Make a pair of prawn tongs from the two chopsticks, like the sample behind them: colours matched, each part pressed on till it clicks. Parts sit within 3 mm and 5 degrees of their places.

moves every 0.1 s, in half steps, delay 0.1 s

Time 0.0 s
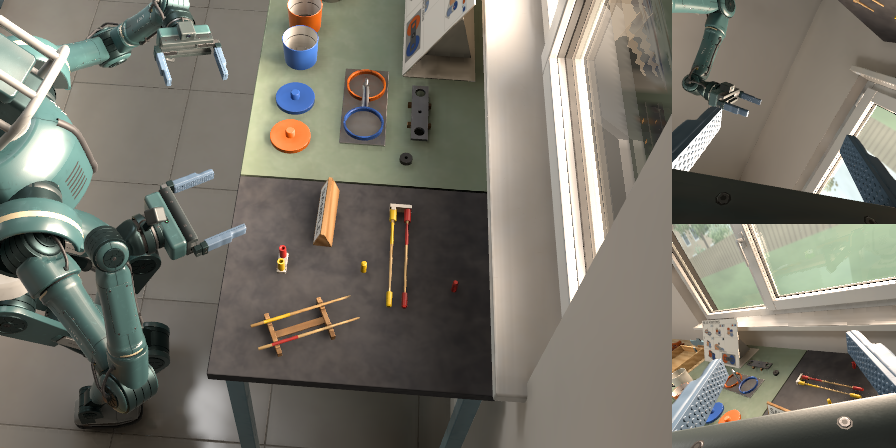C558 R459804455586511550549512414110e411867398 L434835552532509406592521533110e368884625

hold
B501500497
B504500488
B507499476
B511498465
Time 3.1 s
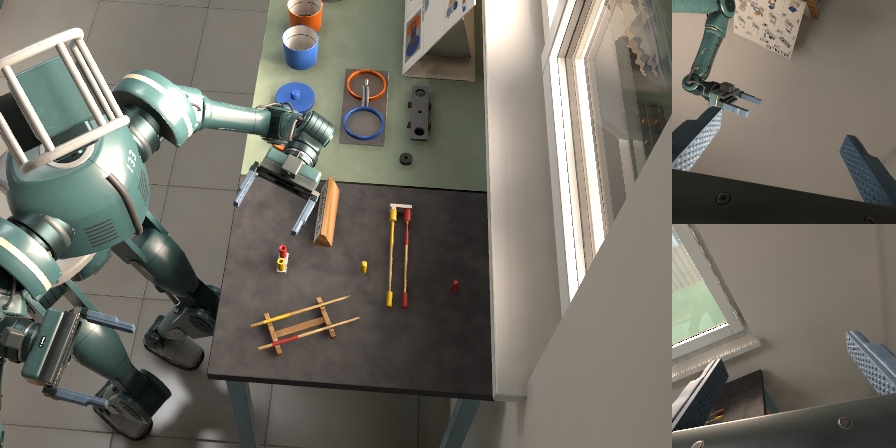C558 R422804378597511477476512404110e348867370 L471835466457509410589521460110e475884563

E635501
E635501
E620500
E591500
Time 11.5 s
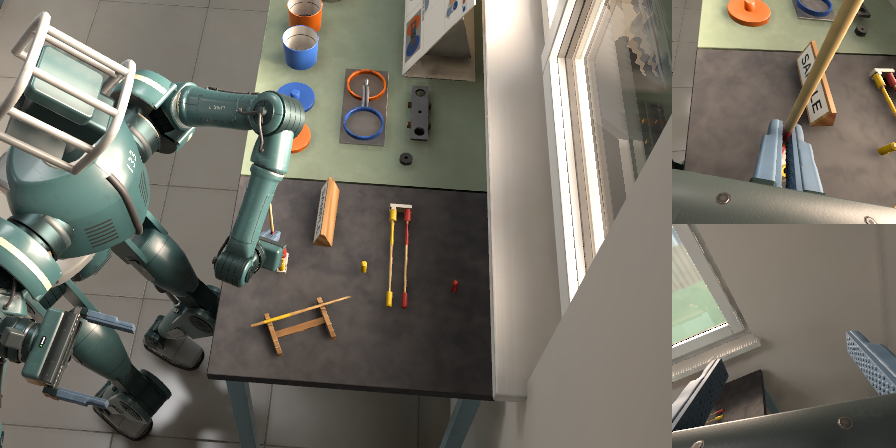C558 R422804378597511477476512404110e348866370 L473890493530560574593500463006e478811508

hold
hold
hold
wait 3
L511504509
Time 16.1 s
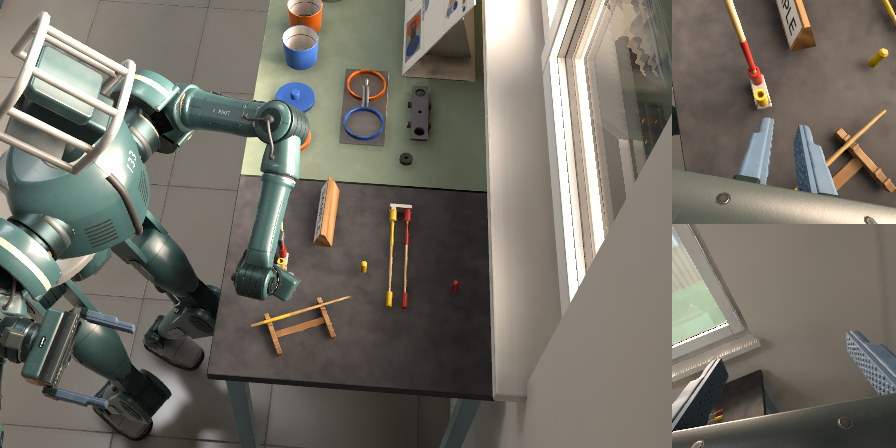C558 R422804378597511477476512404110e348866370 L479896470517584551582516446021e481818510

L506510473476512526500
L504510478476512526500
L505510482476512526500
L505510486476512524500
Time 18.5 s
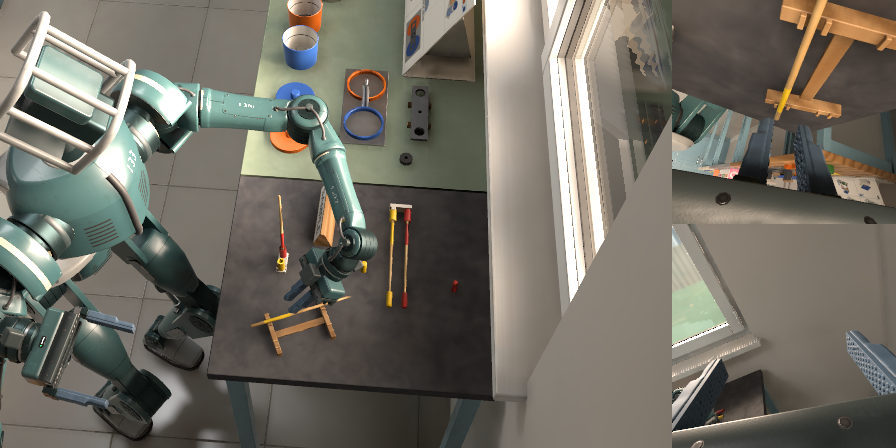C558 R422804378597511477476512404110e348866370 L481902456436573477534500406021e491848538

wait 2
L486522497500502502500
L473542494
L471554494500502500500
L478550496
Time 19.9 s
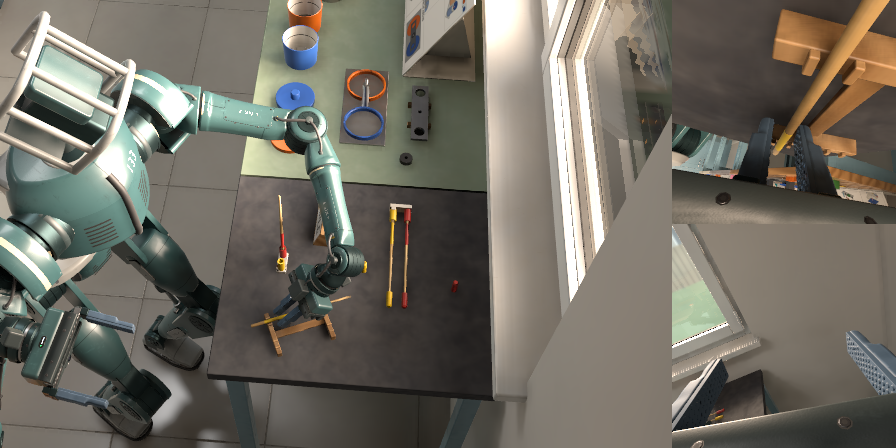C558 R422804378597511477476512404110e348866370 L475916455435573478532500405013e490855537

hold
hold
hold
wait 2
L500466502502500498500
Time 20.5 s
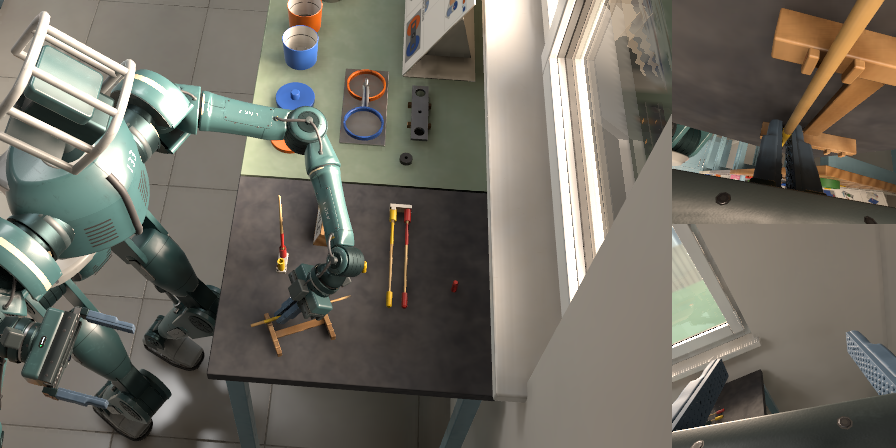C558 R422804378597511477476512404110e348866370 L475916455435573478532500405006e490855537

L500436504506498496500
L501440512511494485500
L500466520518490477500e505444518
L500482522522488470500e505442508
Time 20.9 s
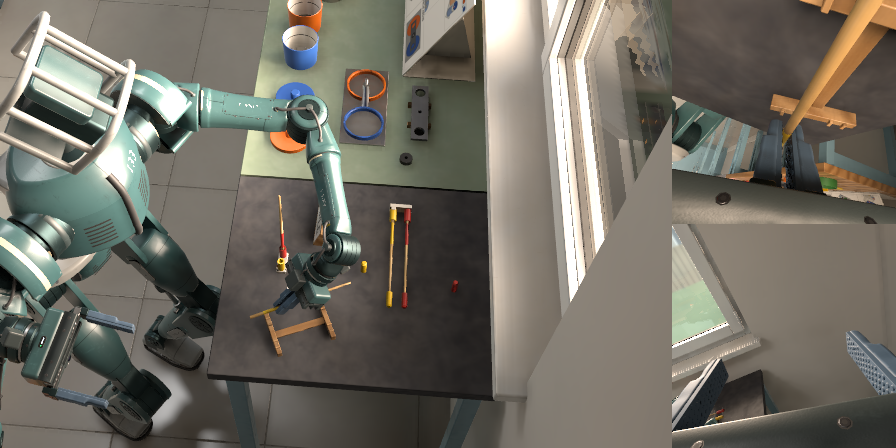C558 R422804378597511477476512404110e348867370 L475905457444581481536504407006e491846540

L500484522524488470500
L500486524524488470500
L502486526524488470500
L500486526524488470500
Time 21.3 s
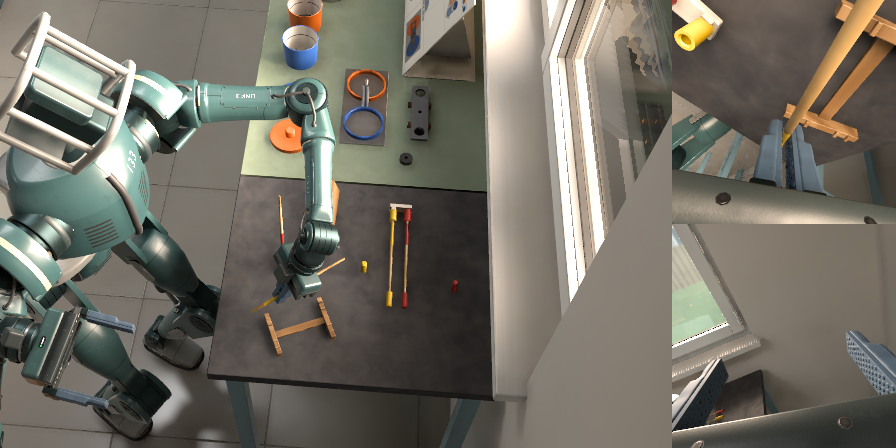C558 R422804378597511477476512404110e348866370 L475902462464593492546510412006e491835540

L500484526524488470500
L500484524522488470500
L502484524522488470500
L502484526524488470500
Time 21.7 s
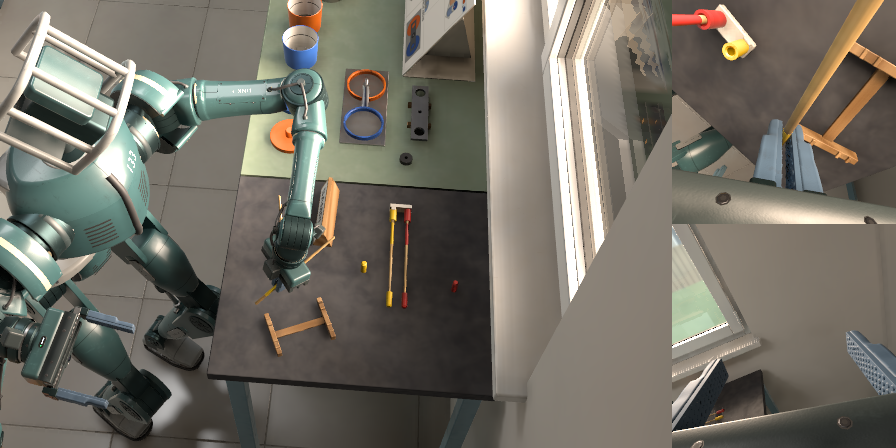C558 R422804378597511477476512404110e348866370 L475899468486599506556513418006e490826537

L500482526524488470500
L498482526524488472500e485456467
L500482526524488470500
L500480526524488470500
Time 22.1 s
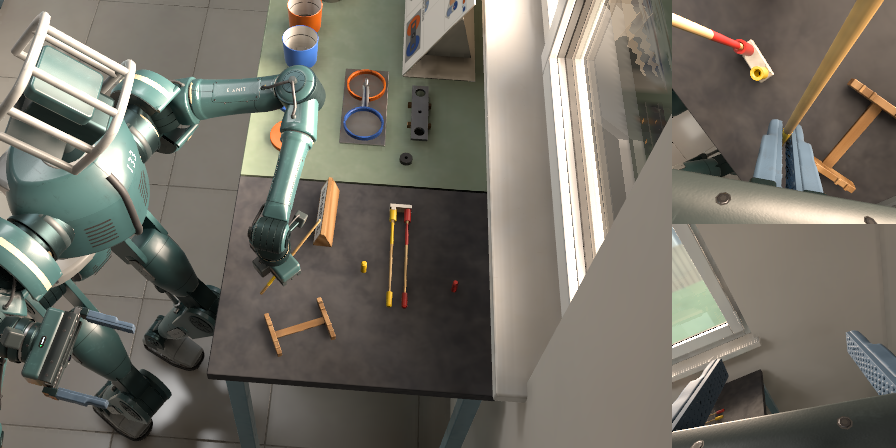C558 R422804378597511477475512404110e348866370 L475895473507597523566513426006e487818530

L500480526522488470500
L500480526522488470500
L498478526524488470500
L498478526524488470500
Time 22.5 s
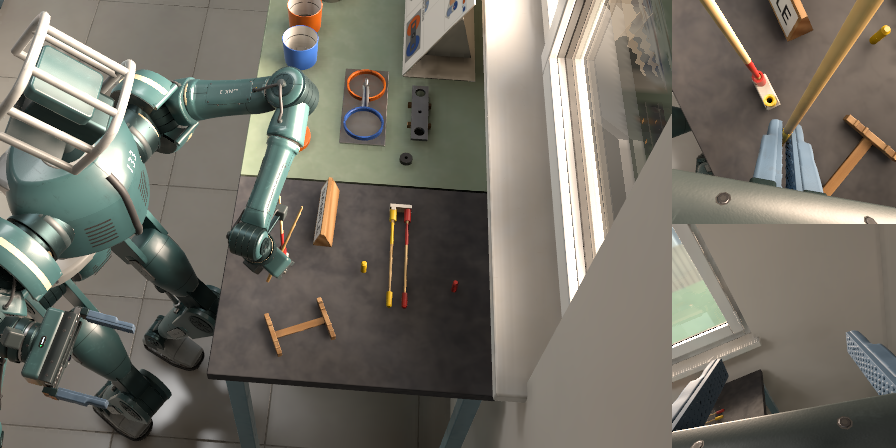C558 R422804378597511477476512404110e348866370 L475891479525588540574509434006e483812522

L498478526522488470500
L498478526522488472500
L498482526522488472500
L502504524518490479500
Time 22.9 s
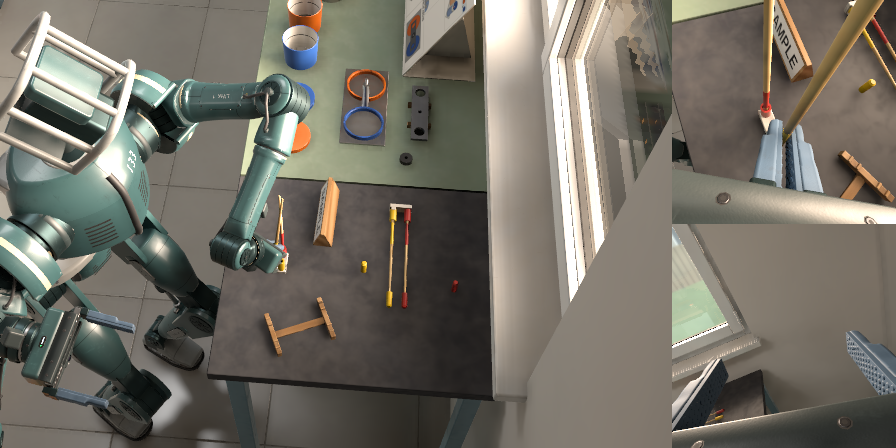C558 R422804378597511477476512404110e348866370 L475886484538574555581503441006e479808514

L506526524513494485500
L505524516
hold
L500502500500500500500
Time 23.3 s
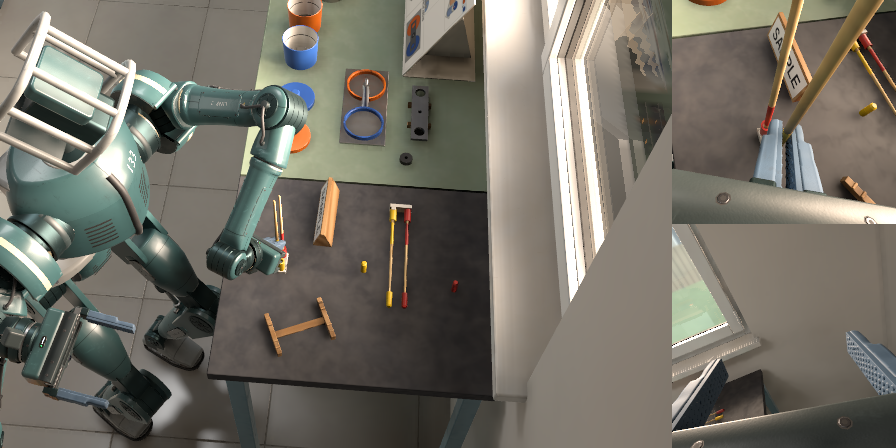C558 R422804378597511477476512404110e348866370 L476890488541568561583500444006e479810511

hold
hold
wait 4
L504504504
L507510508
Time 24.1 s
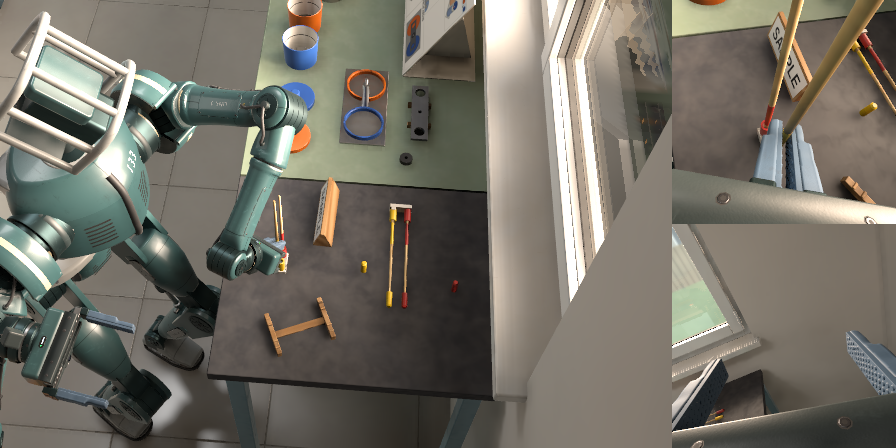C558 R422804378597511477476512404110e348866370 L476890488541568561583500444006e479810511

L507514508
L502512502
L500510500
L500512500502500500500
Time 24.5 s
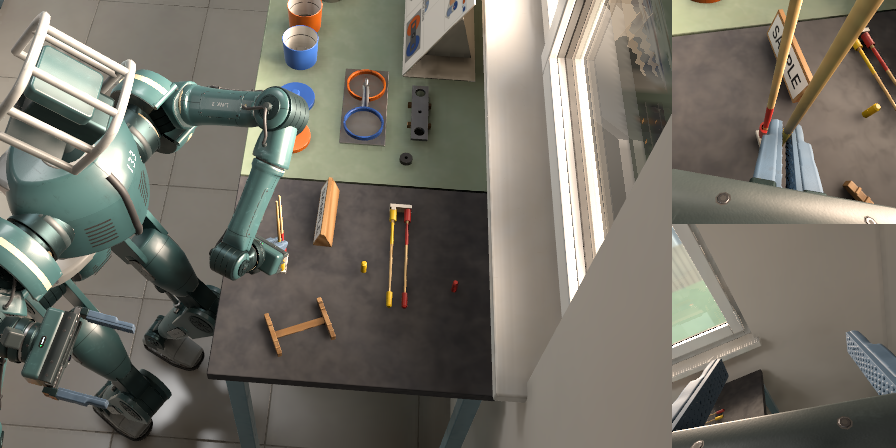C558 R422804378597511477476512404110e348866370 L477893489541568561583500444006e480812511

L500522500
L500532500
L500536500e501518486
L500536500e501516488
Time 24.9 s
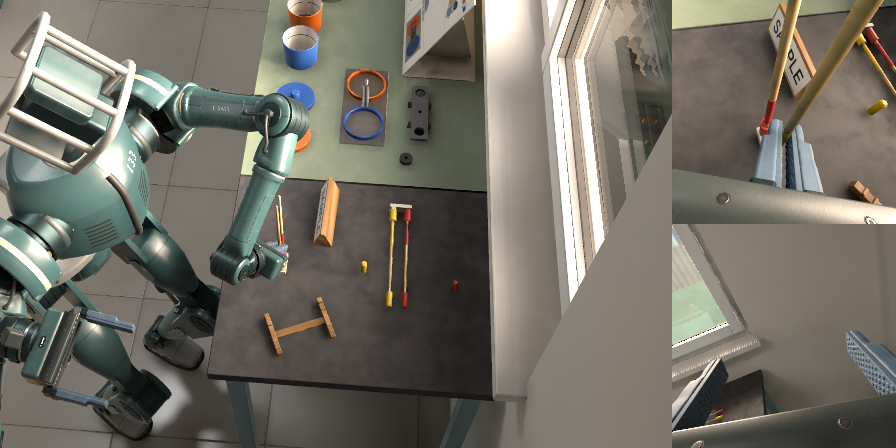C558 R422804378597511477476512404110e348866370 L477897489541567562583501444006e480815509

L500526500
hold
hold
L502506502
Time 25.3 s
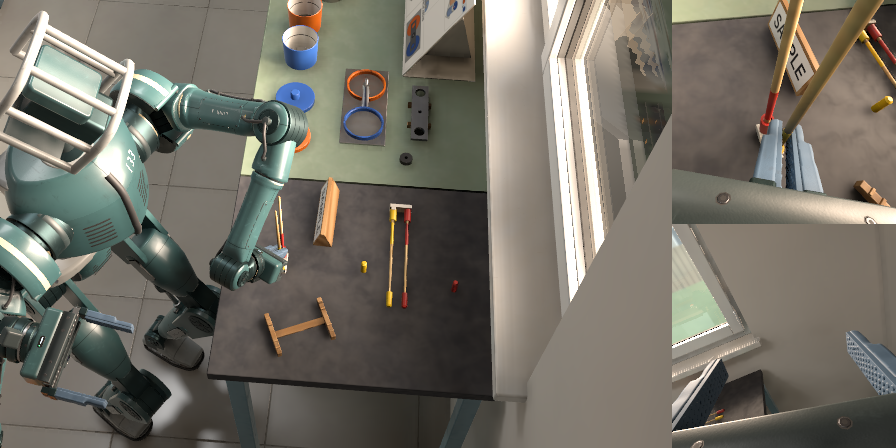C558 R422804378597511477476512404110e348867370 L477899489542566562583500444006e479816507

L502496502
L500494500
hold
L500498500
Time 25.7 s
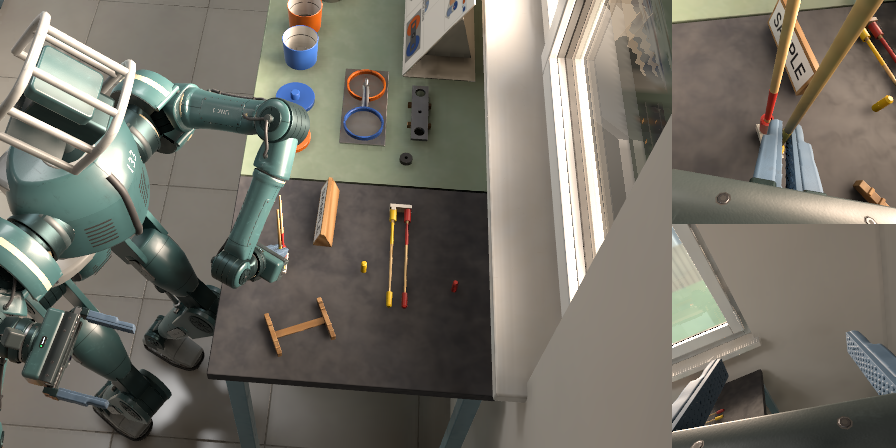C558 R422804378597511477476512404110e348866370 L477899489541568561583501444006e480815509

hold
hold
hold
L500502500
L500506500500500500512
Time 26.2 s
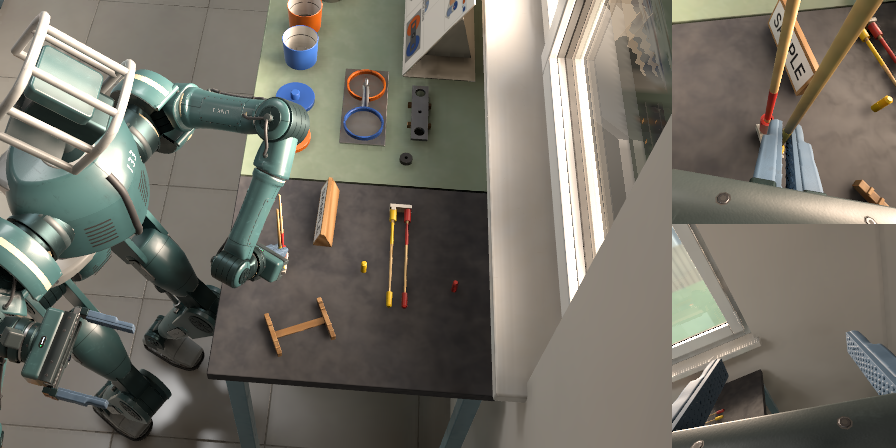C558 R422804378597511477476512404110e348866370 L477899489541567561583501444006e480815509

hold
hold
hold
hold
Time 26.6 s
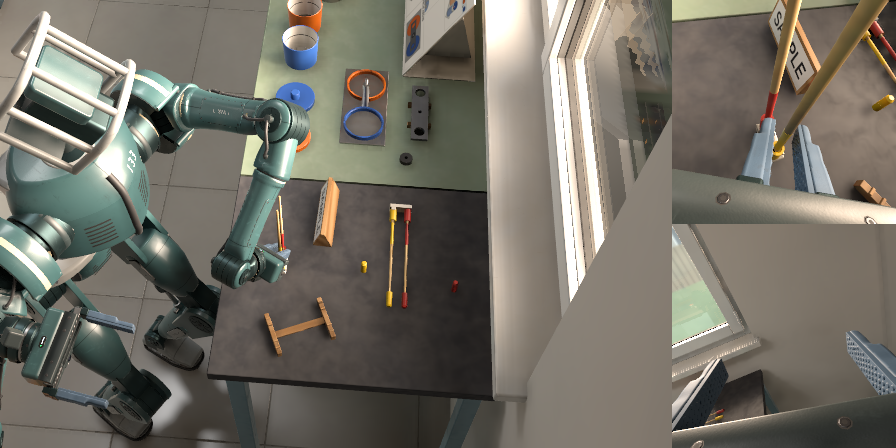C558 R422804378597511477476512404110e348866370 L477899489541567561583501444018e480816508

hold
L486480481
L479460462500500502514
L493456440498506506500
L521468430499514512500
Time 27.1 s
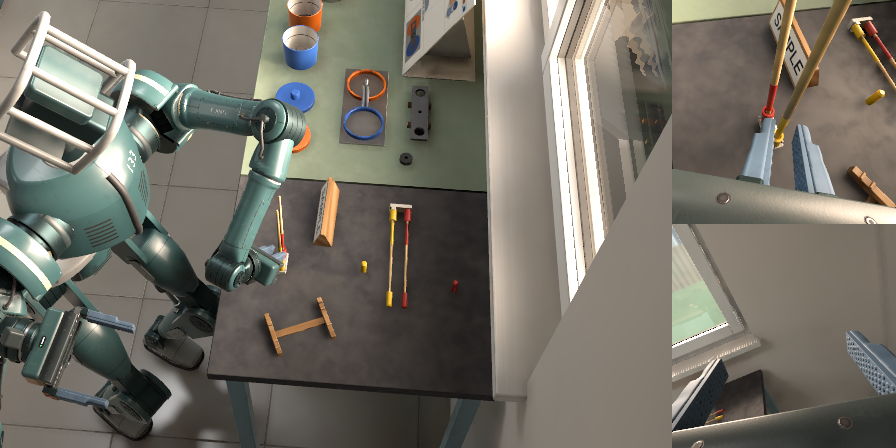C558 R422804378597511477476512404110e348866370 L475893481541568560582502442018e477813505

L552486426499520518500
L572500424498526522500
L583508425498528522500
L585510427498528522500
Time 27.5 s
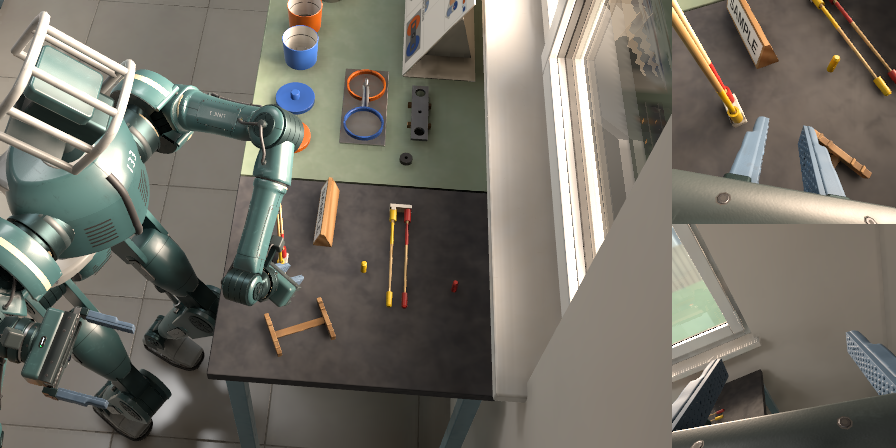C558 R422804378597511477476512404110e348866370 L488892466539575553570513430032e477817503

L587510431498530522500
L591510437496532520500
L595510453495534516500
L598512468495536514500
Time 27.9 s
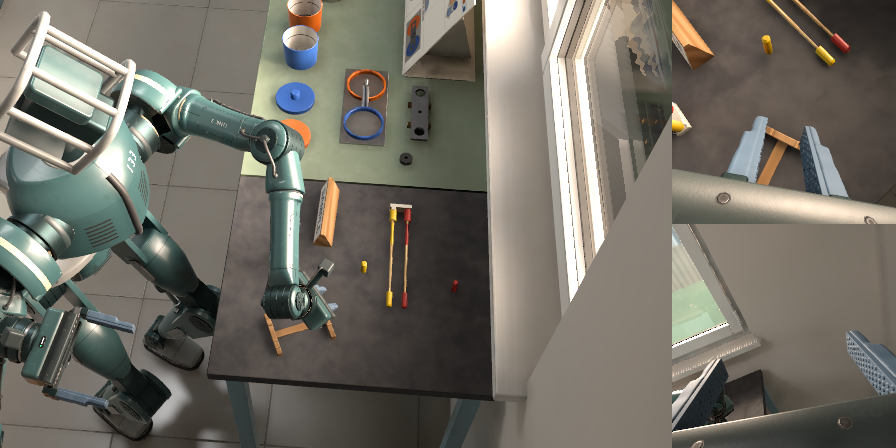C558 R422804378597511477475512404110e348866370 L507894453538582543551521416032e478824500

L601514486495538510500
L602514500492538505500
L602514516490538501500
L601514530490538499500
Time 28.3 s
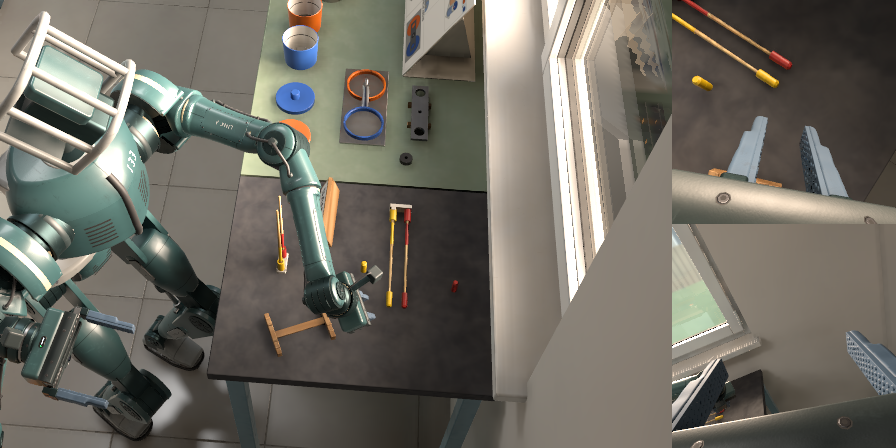C558 R422804378597511477476512404110e348866370 L528897452542586528525518405032e482828505

L596514543490536497500e529496570
L594514553488536495500
L589512557487534493500
L589512561487534491500
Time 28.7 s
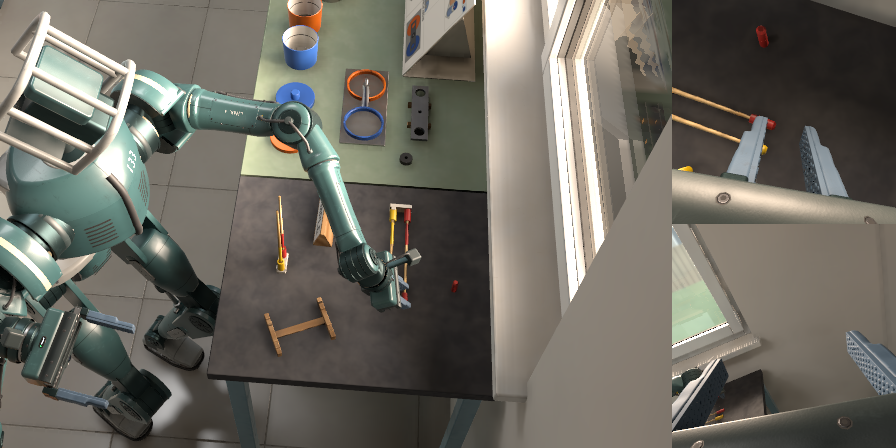C558 R422804378597511477476512404110e348867370 L547900462550586508500510400032e488828521

L587512563487534491500
L583512562489532491500
L570510553489528491500
L555508540491522493500
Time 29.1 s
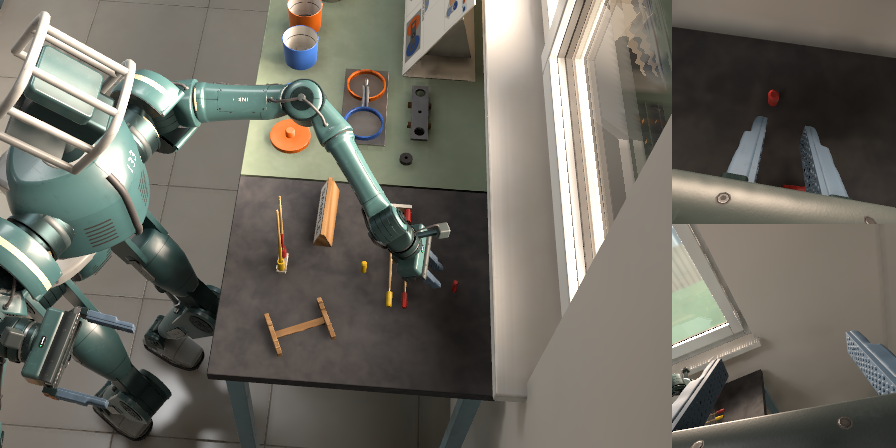C558 R422804378597511477476512404110e348866370 L564902475555583489477502403032e491832537

L532502524496512496500
hold
hold
hold
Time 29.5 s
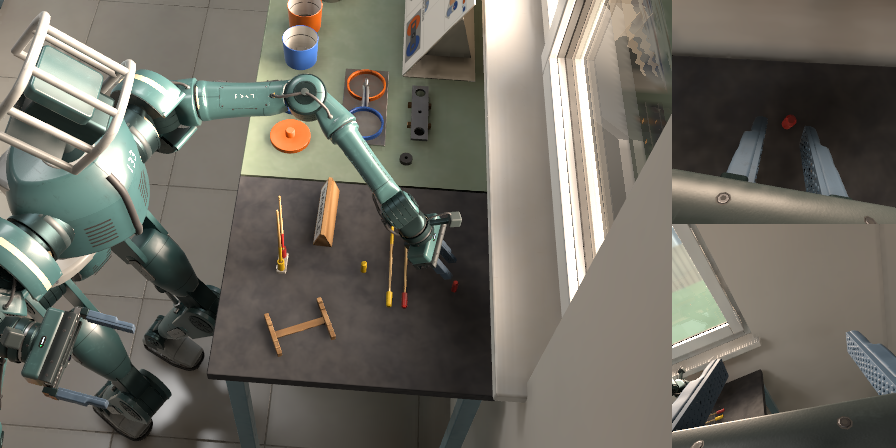C558 R422804378597511477476512404110e348866370 L568903478555582484472500404032e491834540

L500500500
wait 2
L505520492
L513540483
L519550483
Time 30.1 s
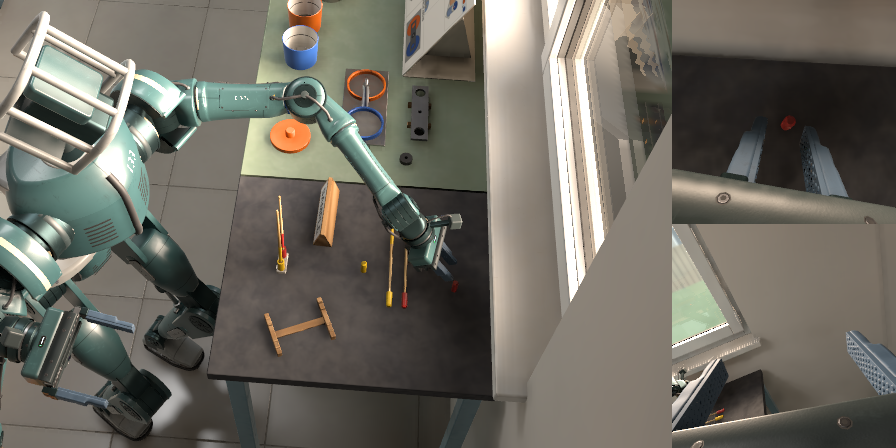C558 R422804378597511477476512404110e348866370 L570907476555582484472500404032e491837537

L523542488
L519532492
L514522495
L508510497
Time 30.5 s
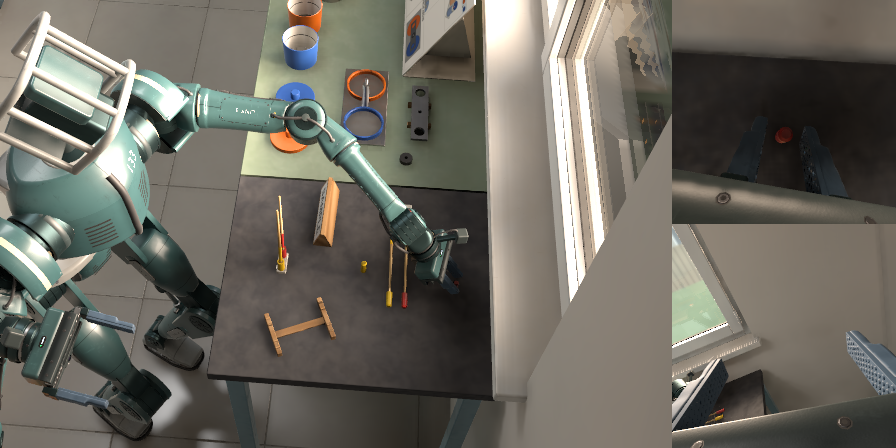C558 R422804378597511477476512404110e348866370 L574914474555582484472500404032e491843531

L504504500
hold
L500500500500500500468
hold
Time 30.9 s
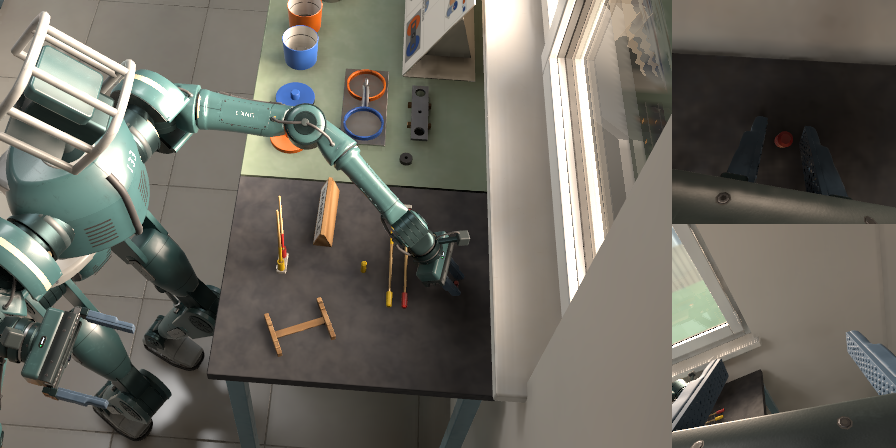C558 R422804378597511477476512404110e348866370 L574915474555582484472500404027e491844530

hold
hold
hold
hold
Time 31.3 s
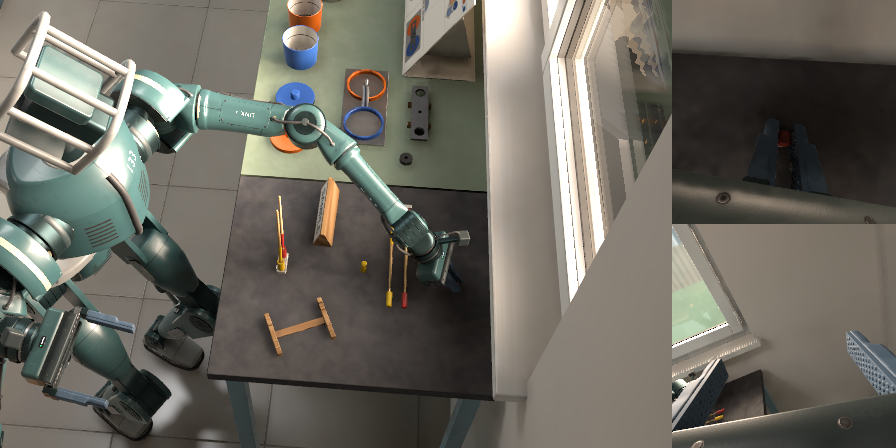C558 R422804378597511477476512404110e348866370 L574915474555582484472500404012e491844530

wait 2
L496468500
L488438503500502502500
L461424509502508504500
L431434515503514508500
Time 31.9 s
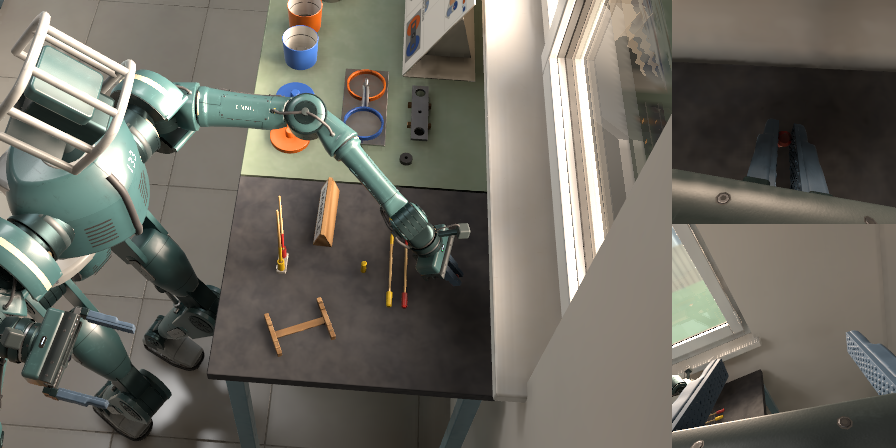C558 R422804378597511477476512404110e348866370 L570904475554583483470500405012e491836536

L413440519503518508500e492434583
L405444519503520510500
L403448519505520510500
L405448521505520512500
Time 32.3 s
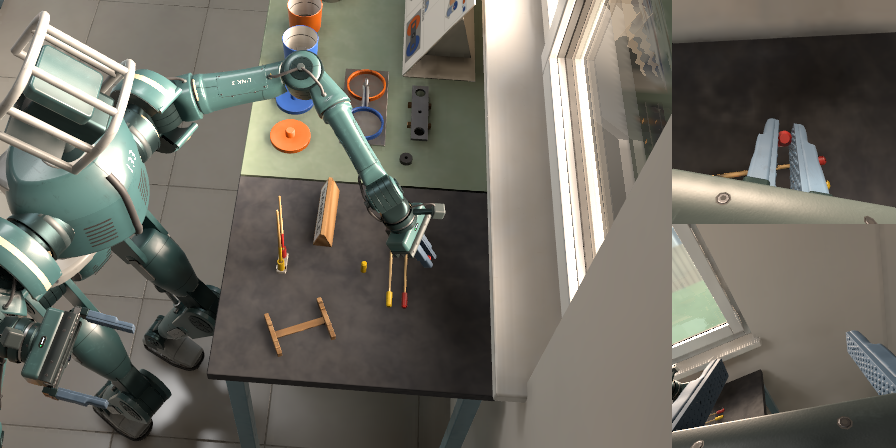C558 R422804378597511477476512404110e348867370 L552892479547586478457500410012e489825553

L403446521505520512500
L403446521505520510500
L403448521505520508500
L405446521503520508500e472478556
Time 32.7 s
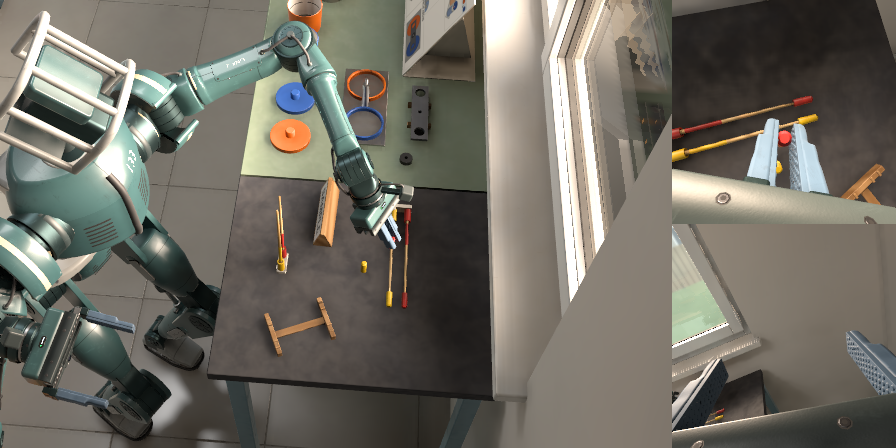C558 R422804378597511477476512404110e348867370 L531880484538589475445500417012e484820567

L405446521500522506500
L406446523500522504500
L406446525500522502500
L408446527498524502500
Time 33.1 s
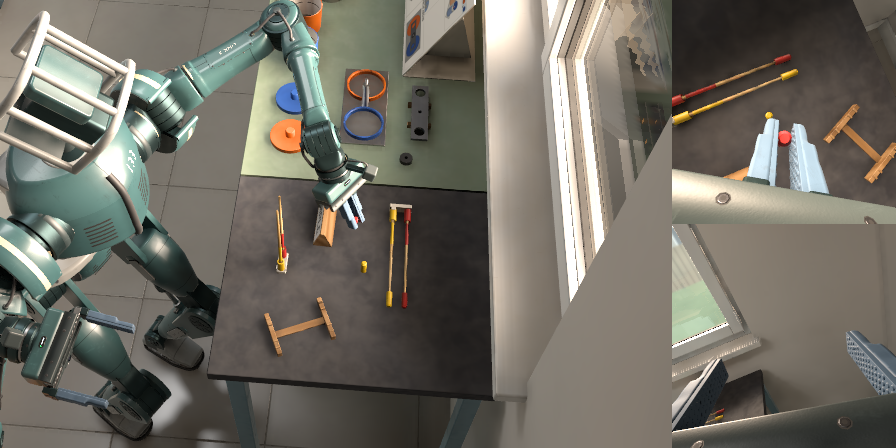C558 R422804378597511477476512404110e348867370 L512868488532590469433499426012e478818579

L408444527496524498500
L410444527494524496500e464510553
L410444529494526494500e462514553
L410444531491528493500e462524551
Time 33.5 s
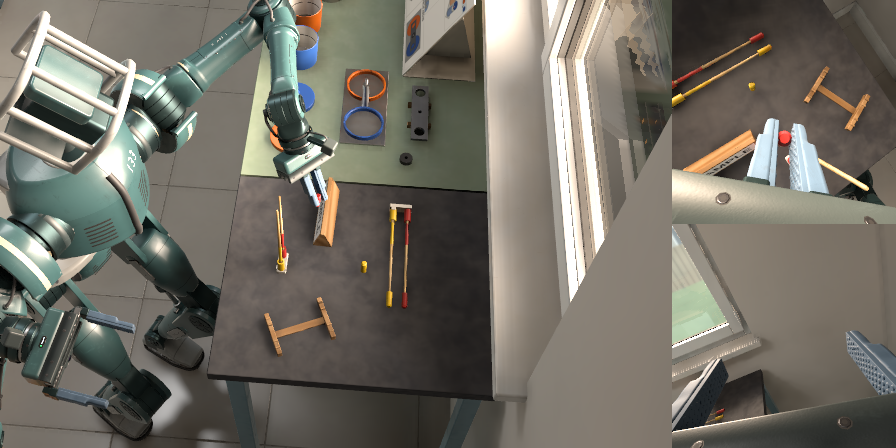C558 R422804378597511477476512404110e348867370 L493856494528587460420498440012e470820590

L410444529489528491500e465530547
L417450522489526491500e471526536
L452476498493520492500
L486502473496512496500
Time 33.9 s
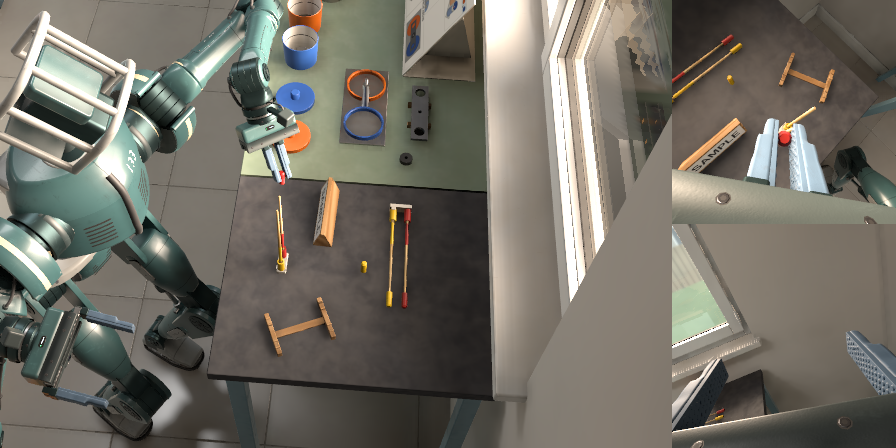C558 R422804378597511477476512404110e348867370 L477847498526582449411500454012e465825597

L502510472
hold
L500500500
hold
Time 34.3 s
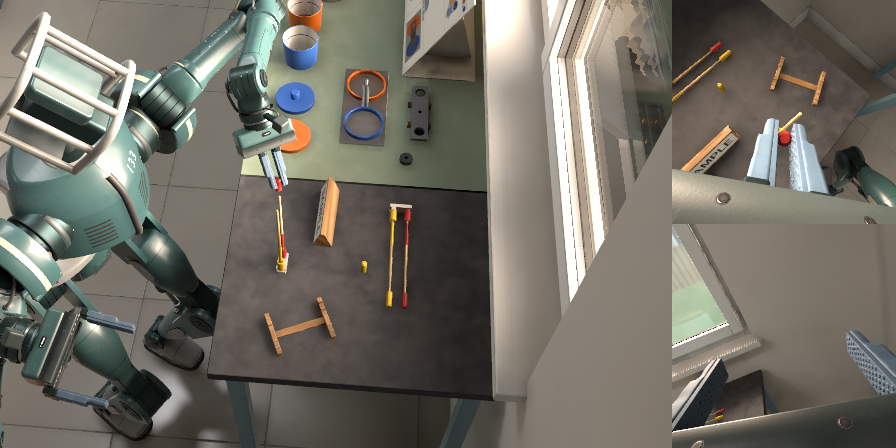C558 R422804378597511477476512404110e348866370 L477848495525582448410500456012e466823596

hold
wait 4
L502510494
L503518488
L503520490
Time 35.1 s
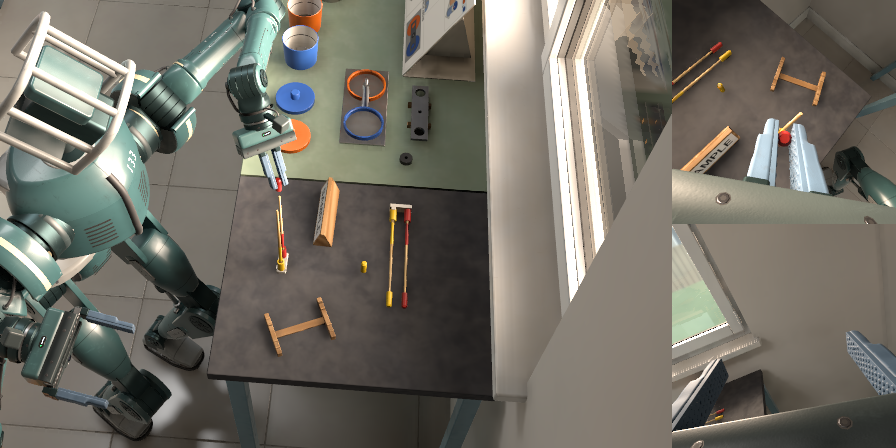C558 R422804378597511477476512404110e348866370 L477850494525582448410500456012e467823595

L502514496
L500512500
L500512500
L500518500
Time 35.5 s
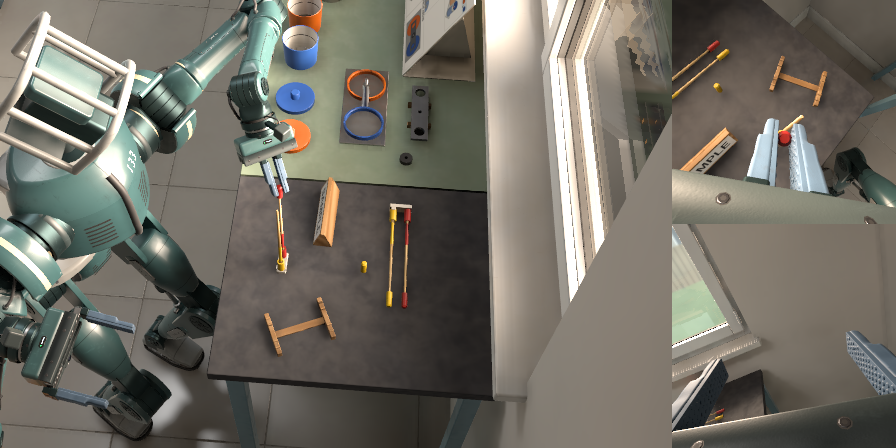C558 R422804378597511477476512404110e348866370 L478853493525582448410500456012e467824595

L500524500
L498528500
L500528500
L500522500
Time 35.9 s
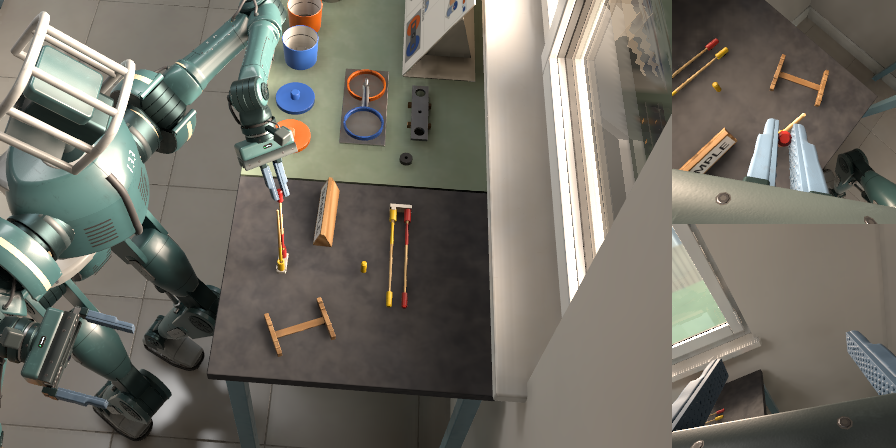C558 R422804378597511477476512404110e348866370 L478857493526581448410500456012e467826596

hold
L500520502504500504500
hold
hold
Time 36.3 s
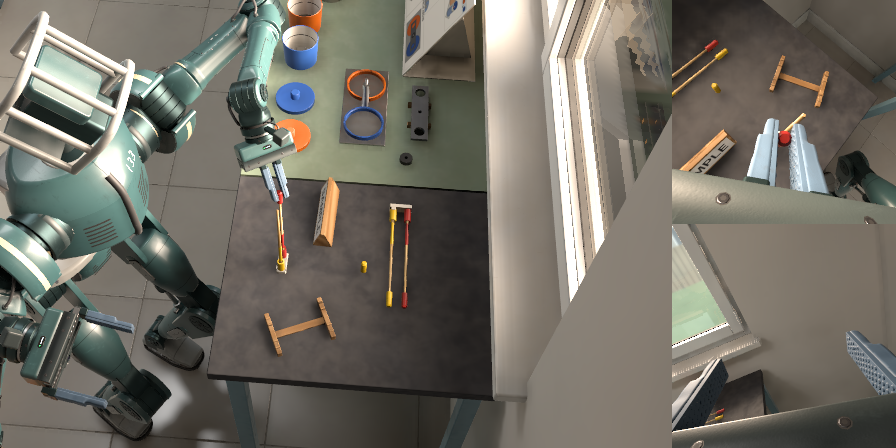C558 R422804378597511477476512404110e348867370 L478857493526581447410500456012e467826596

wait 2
L500506502
L500496502
L500494500
hold
